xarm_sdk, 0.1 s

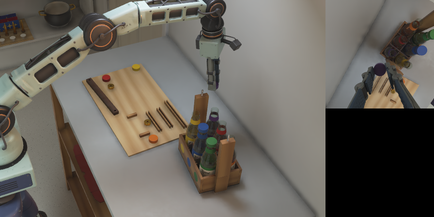R 732 11 273, 9 -8 -99, -69 -72 0, 32. Base. Camera 35 -1055 1309, 32 66 -68, 91 -41 3
arm.set_servo_cartesian([731.8, 11.4, 272.6, -179.8, -6.9, -43.9])
arm.set_gripper_position(197)
base.move(0.0, 0.0, 0.0)

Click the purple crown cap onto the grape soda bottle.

arm.set_servo_cartesian([728.2, -27.3, 258.6, -180.3, -7.1, -44.4])
arm.set_gripper_position(0)
base.move(-0.1, 0.0, 0.0)
